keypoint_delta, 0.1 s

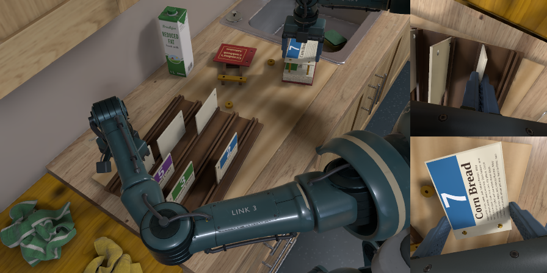R 228 781 972, 0 100 0, 96 0 -30, 89. L -246 780 564, 0 100 1, -88 0 47, 3. Base. Camera 878, -6 76 65, 100 8 0

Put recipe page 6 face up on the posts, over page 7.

R500507500506500498494500502 L501502501503500497495500501 B500500500
